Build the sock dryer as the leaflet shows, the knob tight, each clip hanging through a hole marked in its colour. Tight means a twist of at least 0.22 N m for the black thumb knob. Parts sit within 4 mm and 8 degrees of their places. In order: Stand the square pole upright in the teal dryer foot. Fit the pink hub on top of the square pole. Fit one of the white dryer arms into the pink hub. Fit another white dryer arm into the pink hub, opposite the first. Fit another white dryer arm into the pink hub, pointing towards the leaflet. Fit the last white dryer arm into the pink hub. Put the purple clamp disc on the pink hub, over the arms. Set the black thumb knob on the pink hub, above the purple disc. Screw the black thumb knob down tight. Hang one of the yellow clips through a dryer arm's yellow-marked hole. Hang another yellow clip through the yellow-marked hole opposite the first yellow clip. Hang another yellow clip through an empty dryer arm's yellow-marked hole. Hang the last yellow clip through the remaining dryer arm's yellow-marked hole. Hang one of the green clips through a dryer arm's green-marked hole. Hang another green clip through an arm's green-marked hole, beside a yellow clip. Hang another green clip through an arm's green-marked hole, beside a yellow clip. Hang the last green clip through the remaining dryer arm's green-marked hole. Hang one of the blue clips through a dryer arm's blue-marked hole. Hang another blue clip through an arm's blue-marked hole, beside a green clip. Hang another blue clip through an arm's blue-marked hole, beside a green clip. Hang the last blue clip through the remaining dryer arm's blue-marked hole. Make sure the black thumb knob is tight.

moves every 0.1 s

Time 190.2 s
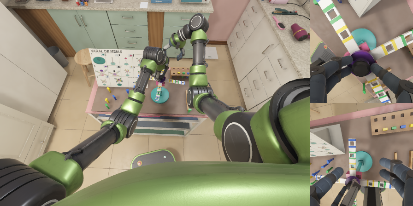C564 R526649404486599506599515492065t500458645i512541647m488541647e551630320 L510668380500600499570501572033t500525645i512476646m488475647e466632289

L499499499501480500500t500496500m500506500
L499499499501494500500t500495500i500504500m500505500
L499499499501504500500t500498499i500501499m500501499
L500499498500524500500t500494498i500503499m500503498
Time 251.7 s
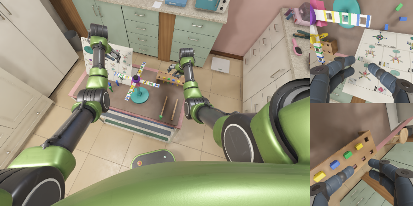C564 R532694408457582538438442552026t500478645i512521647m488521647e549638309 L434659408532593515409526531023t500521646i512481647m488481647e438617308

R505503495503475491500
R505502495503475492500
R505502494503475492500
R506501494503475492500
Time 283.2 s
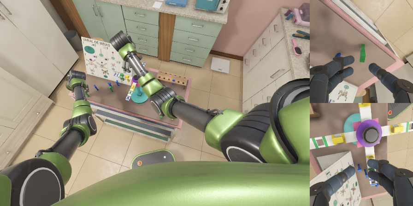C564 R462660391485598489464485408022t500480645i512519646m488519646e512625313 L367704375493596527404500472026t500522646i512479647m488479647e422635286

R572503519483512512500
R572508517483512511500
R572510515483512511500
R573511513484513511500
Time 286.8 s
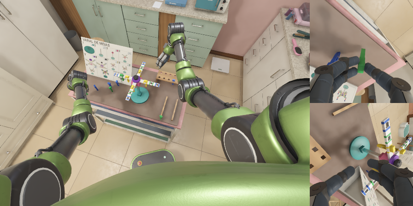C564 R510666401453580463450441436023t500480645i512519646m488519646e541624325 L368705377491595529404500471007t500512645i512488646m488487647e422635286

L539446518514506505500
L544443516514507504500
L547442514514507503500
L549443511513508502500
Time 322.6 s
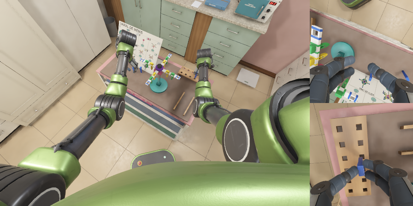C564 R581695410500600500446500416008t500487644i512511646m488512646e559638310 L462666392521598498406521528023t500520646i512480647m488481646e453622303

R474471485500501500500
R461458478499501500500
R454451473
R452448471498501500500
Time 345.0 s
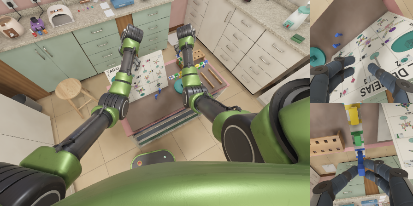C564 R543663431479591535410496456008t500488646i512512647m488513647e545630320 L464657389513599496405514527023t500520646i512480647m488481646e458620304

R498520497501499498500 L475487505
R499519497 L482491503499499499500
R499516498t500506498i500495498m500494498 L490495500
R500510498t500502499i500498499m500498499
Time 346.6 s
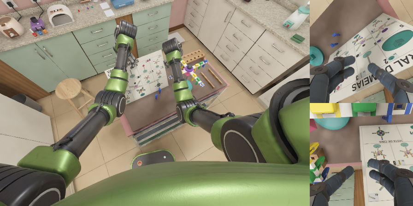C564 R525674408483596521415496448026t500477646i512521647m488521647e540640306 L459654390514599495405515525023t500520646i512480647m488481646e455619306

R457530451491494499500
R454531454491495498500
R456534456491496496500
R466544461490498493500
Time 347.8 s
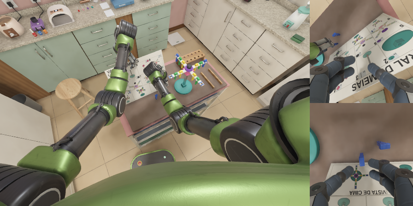C564 R510704384500600500415500448026t500477646i512521647m488521647e532643297 L459654390514599495405515525023t500520646i512480647m488481646e455619306

hold
hold
hold
L500499499
R501500499 L500499500
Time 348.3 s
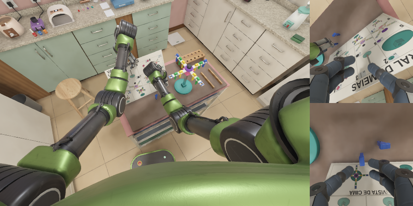C564 R510703385500600500415500448026t500477646i512521647m488521647e532643297 L459654390514599495405515525023t500520646i512480647m488481646e455619306

hold
hold
R500499500
hold
hold
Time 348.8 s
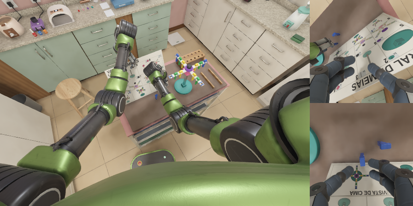C564 R510704385500600500415500448026t500477646i512521647m488521647e532643297 L459654391514599495405515525023t500520646i512480647m488481646e455618306

hold
R500508498500499500500
R500517497
R500522497
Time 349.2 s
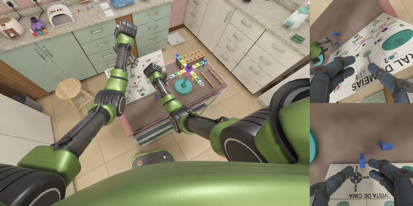C564 R510707385500600500415500447026t500477646i512521647m488521647e532643297 L459654391514599495405515525023t500520646i512480647m488481646e455618306

R499521497500499501500t500505500i500495500m500495500
R499514498t500506500i500494500
R500508498t500506500m500495500
R500503499501500500500t500506500i500494500m500494500
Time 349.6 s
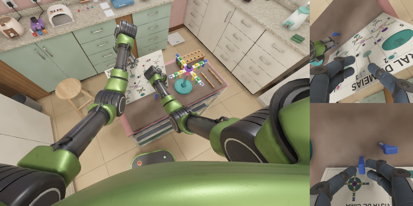C564 R510711384499600500416499446016t500483646i512515647m488517647e532643297 L459654391514599495405515525023t500520646i512480647m488481646e455618306

R500502499t500506500i500494500m500495500
Rt500506500i500494500m500494500
R500501499i500494500m500494500
R500500499500501500500t500504498i500497498m500497499
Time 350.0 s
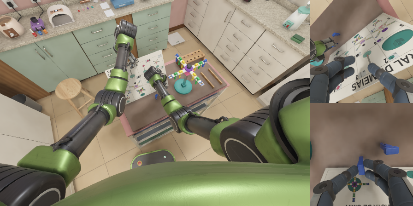C564 R510712384500600500415500447009t500487647i512512648m488513648e532643297 L459654391514599495405515525023t500520646i512480647m488481646e455618306

R500499499t500507496i500495497m500495497
R500491499t500510494i500493496m500494496
R500482499t500510496
R500482499
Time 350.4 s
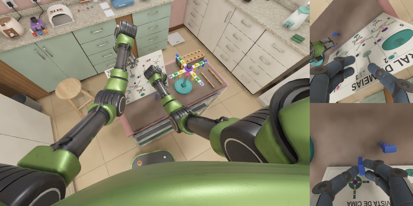C564 R510709384500600500415500447007t500488645i512512647m488513646e532643297 L459654391514599495405515525023t500520646i512480647m488481646e455618306

R500488498t500508497
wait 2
R500499499
hold
R500490502
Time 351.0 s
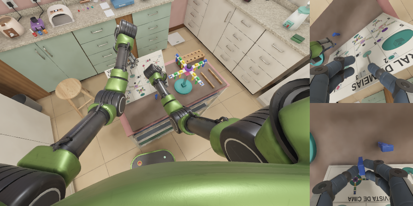C564 R510707384500600500415500447007t500488645i512512647m488513646e532643297 L459654391514599495405515525023t500520646i512480647m488481646e455618306

R500474506502500500500
R500455511503499501500
R502441513504499501500
R504434512505499502500
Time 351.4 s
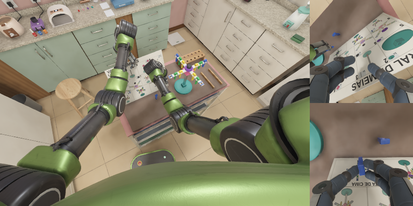C564 R510697387499600503415500447007t500488645i512512647m488513646e532643297 L459654391514599495405515525023t500520646i512480647m488481646e455618306

R508431510505500502500
R512431507505500502500
R517431504505500502500
R523434500504500502500
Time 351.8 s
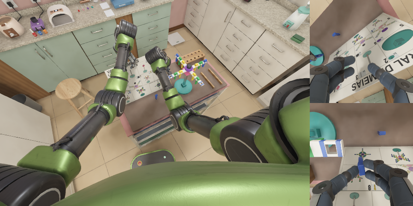C564 R513675391497600508415502447007t500488645i512512647m488513646e533642299 L459654391514599495405515525023t500520646i512480647m488481646e455618306

R529436496504500503500
R537442492504500502500
R544448488504500502500
R551457483
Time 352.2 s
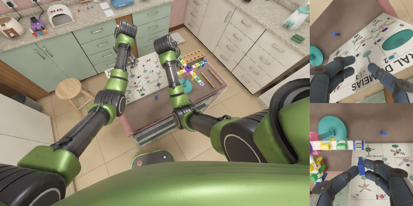C564 R524656389494599513415502447007t500488645i512512647m488513646e536642300 L459654391514599495405515525023t500520646i512480647m488481646e455618306

R556465479501501500500
R560475475499502499500
R562484472497503498500
R562494470495503498500
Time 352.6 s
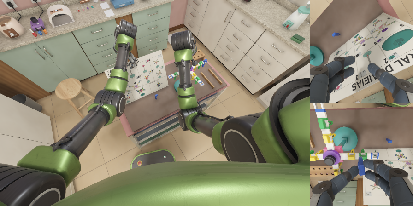C564 R542647382494599513415502448007t500488645i512512647m488513646e543644298 L459654391514599495405515525023t500520646i512480647m488481646e455618306

R562501469494504497500
R561508469492504498500
R561515470491506498500
R557519475491506499500
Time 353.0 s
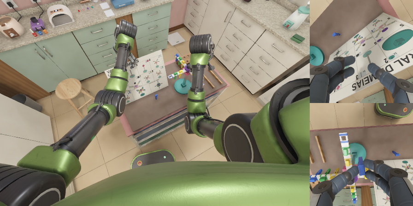C564 R562648373496600506412499452007t500488645i512512647m488513646e550647294 L459654391514599495405515525023t500520646i512480647m488481646e455618306

R551521481492506499500
R538518488494505499500
R522512493
hold
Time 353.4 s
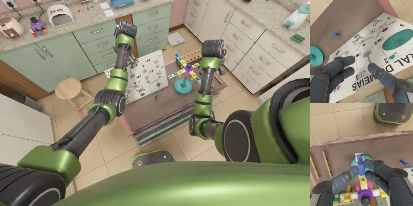C564 R575654368497600499410496457007t500488645i512512647m488513646e554648291 L459654391514599495405515525023t500520646i512480647m488481646e454618306

hold
hold
hold
hold
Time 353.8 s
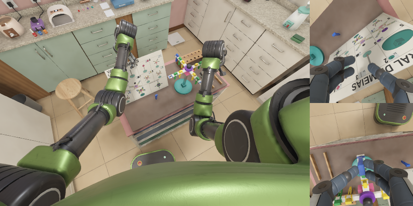C564 R576655368497600498409497458007t500488645i512512647m488513646e554648291 L459654391514599495405515525023t500520646i512480647m488481646e455618306

R500499499
R498498501
R496497505499501500500
R495497506
R496499505
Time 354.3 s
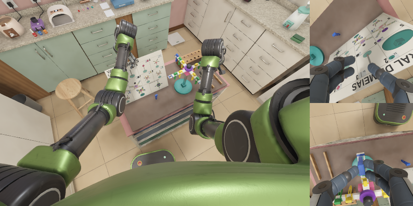C564 R576655370497600498409497458007t500488645i512512647m488513646e554647293 L459654391514599495404515525023t500520646i512480647m488481646e455618306

R497502502
R498504500
R499506499
R499507498
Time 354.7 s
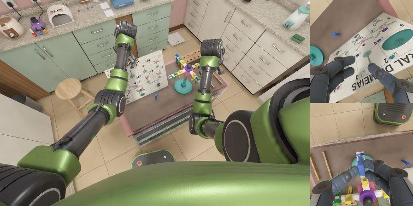C564 R575656370497600497409496458007t500488645i512512647m488513646e554647293 L459654391514599495404515525023t500520646i512480647m488481646e455618306

R499506498
hold
hold
hold
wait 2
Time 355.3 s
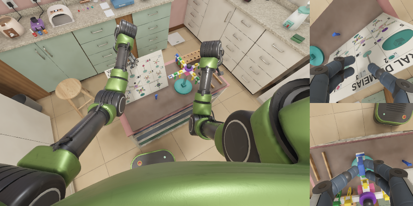C564 R575658370497600497409496458007t500488645i512512647m488513646e554648292 L459654391514599495405515525023t500520646i512480647m488481646e455618306

hold
R499498498
hold
hold
Rt500507498i500492497m500493498
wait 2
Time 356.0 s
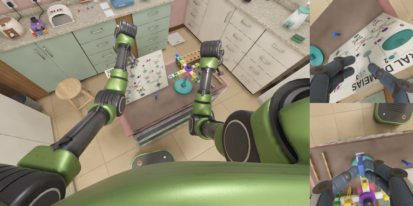C564 R575657370497600497409496458008t500487646i512511647m488513646e554648292 L459654391514599495405515525023t500520646i512480647m488481646e455618306

R499506498501500501500 L510511494500505501500t500502500i500499500m500498500
R499513498501500502500 L521524490501510502500
R500520496 L532537486502515503500m500499500
R501521495 L538543484503518503500
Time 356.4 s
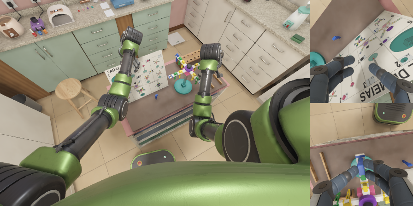C564 R575661370496600498409495458008t500487646i512511647m488513646e554648290 L466662388512599494407513536025t500522646i512480647m488479646e457621303

R502522494 L541546482503520503500
R501521494 L542547481503520503500
R501519495 L542548480503520503500
R500516497t500506497i500494497m500495498 L541547480503520503500
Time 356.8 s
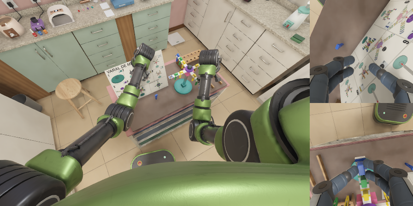C564 R576668369495600498409495458008t500487646i512511647m488513647e554650285 L477675384507600495416509553026t500522646i512479647m488479646e462628295

R500510498t500502499i500498499m500498499 L541547479503521503500
Rt500499500i500501500m500501500 L541547479503521503500
R499500498t500498500i500502500m500502500 L542547478504521503500
R500496498t500497500i500503500m500503500 L541546477504520502500
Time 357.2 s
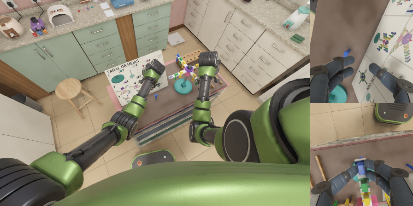C564 R576670368495600498409495458011t500485646i512513647m488514647e554650284 L492692377502600497432503573026t500522646i512479647m488479646e467633287

R503487497500501500500t500496500i500504500m500504500 L537541479504519502500
R510477494501503500500t500494500i500506500m500505500 L530535481503516501500
R527475488501507499500 L520522488502511501500
R543478482501510499500
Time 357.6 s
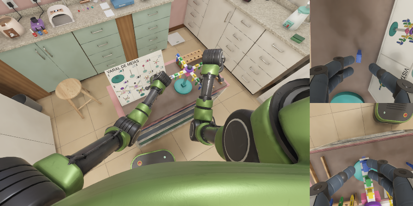C564 R581665367496600499408496462022t500480646i512518647m488519647e555650285 L502703372500600500445500583026t500522646i512479647m488479646e470636282

R551487480500511499500 L503503497
R548494481500510499500 L500500498
R533499486
hold
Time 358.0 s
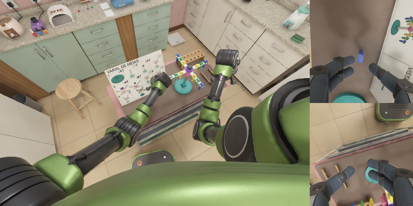C564 R595663361496600500404496472023t500479646i512519647m488520647e558650285 L502704372500600500446500584026t500522646i512479647m488479646e470636282

R505499496500501499500
hold
hold
hold
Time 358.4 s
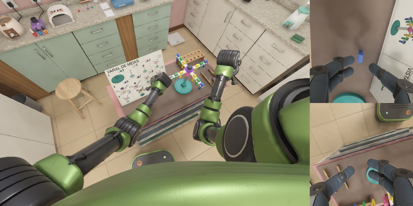C564 R596663361497600500404497472023t500479646i512519647m488520647e559650285 L502704372500600500446500584026t500522646i512479647m488479646e470636282

L499508498500499500500
L499517496500498500500
L498522496500497499500
L499521497t500495500i500505500m500504500
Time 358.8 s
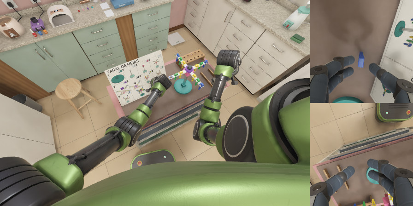C564 R595663361497600500404497472023t500479646i512519647m488520647e559650285 L502709371500600500444500583026t500522646i512480647m488479646e470636282

L499515498t500494500i500506500m500505500
Lt500494500
L499503499t500494500i500506500m500505500
L499501499t500494500i500506500m500505500
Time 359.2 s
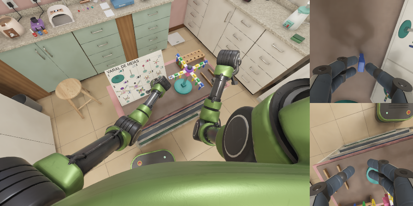C564 R595663361497600500404497472023t500479646i512519647m488520647e559650285 L502712371501600500443500582012t500515646i512486647m488485647e470635283

L499501499t500494500i500506500m500505500
L499501498t500499499i500506499m500505500
L499501498500501500500t500496498i500503498m500502499
L499499498t500493497i500505498m500504498
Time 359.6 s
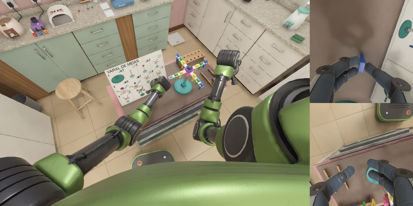C564 R595663361497600500404497472023t500479646i512519647m488520647e559650285 L502712371501600500444500583008t500514646i512489647m488487647e470635283

L499491499t500489495i500506497m500505497
L499483499t500490496
L499482499i500507497m500507497
Lt500492497i500508497
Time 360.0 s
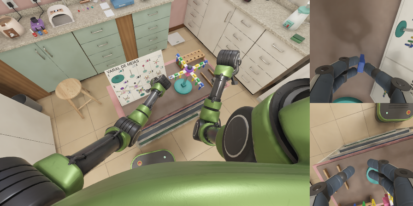C564 R595663361497600500404497472023t500479646i512519647m488520647e559650285 L502708371501600500444500583007t500512645i512488647m488486646e470636282

hold
hold
hold
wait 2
L505481502500501500500
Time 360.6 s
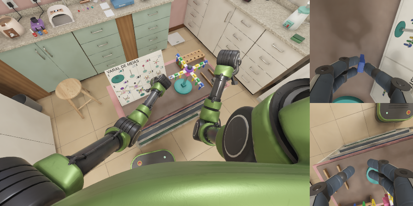C564 R595663361497600500404497472023t500479646i512519647m488520647e559650285 L502707371501600500444501583007t500512645i512488647m488486646e470636282

L510462504
L516442507499502501500
L518434507497502502500
L520429508496502502500
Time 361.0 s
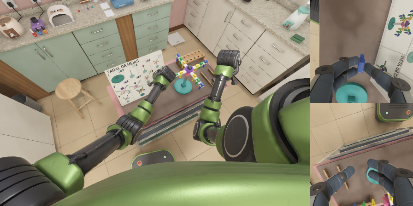C564 R595663361497600500404497472023t500479646i512519647m488520647e559650285 L506691373499600498446501584007t500512645i512488647m488486646e472634284

L520428508496503502500
L519428510496503502500
L519428512497503502500
L523431515498503501500
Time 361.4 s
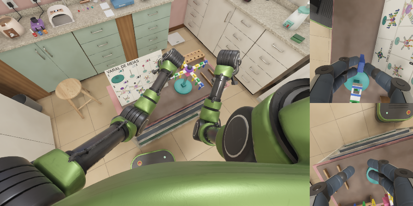C564 R595663361497600500404497472023t500479646i512519647m488520647e559650285 L512671376497600495448503585007t500512645i512488647m488486646e478626291

L529437518499503500500
L536455518501503498500
L539474517502503497500
L529490511502503497500
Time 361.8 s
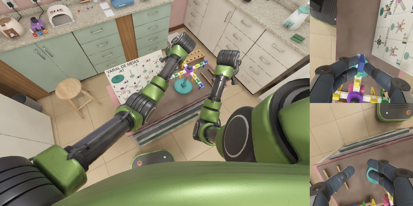C564 R595663361497600500404497472023t500479646i512519647m488520647e559650285 L524655383498600495451504587007t500512645i512488647m488486646e485613298

L516496505
hold
hold
hold
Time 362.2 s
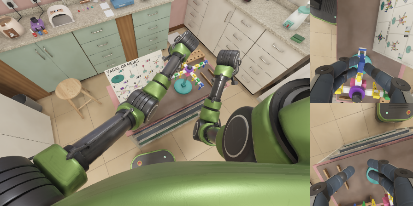C564 R595663361497600500404497472023t500479646i512519647m488520647e559650285 L527654384500600496452504588007t500512645i512488647m488486646e487610299

hold
hold
L499503498500499500500
L499505498
L498507498
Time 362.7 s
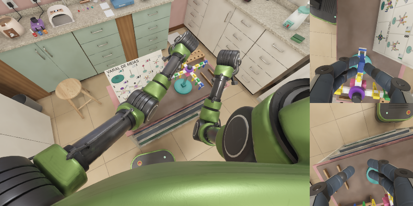C564 R595663361497600500404497472023t500479646i512519647m488520647e559650285 L527655384500600496452504588007t500512645i512488647m488486646e487610299

L498507498
L498507498
L499507498
L499507498
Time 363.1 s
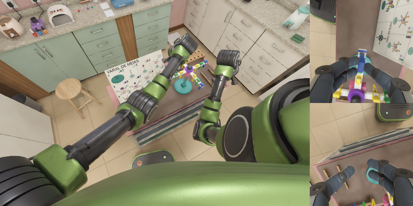C564 R595663361497600500404497472023t500479646i512519647m488520647e559650285 L526657384500600496452504587007t500512645i512488647m488486646e487611299

L499506499
L499504499
L499501499500500500500
hold
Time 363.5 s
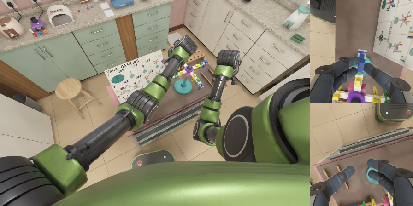C564 R595663361497600500404497472023t500479646i512519647m488520647e559650285 L526659384500600496452504587007t500512645i512488647m488486646e487611299

L499499498
hold
Lt500493498
hold
hold
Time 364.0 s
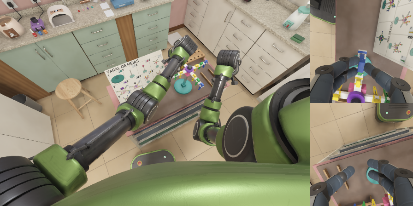C564 R595663361497600500404497472023t500479646i512519647m488520647e559650285 L526659384499600495452504587007t500512645i512489647m488487646e487611299

hold
L498499498
hold
hold
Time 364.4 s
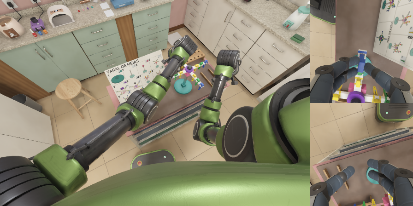C564 R595663361497600500404497472023t500479646i512519647m488520647e559650285 L526659384499600495452504587007t500512646i512489647m488487646e487611299

hold
hold
hold
hold
hold
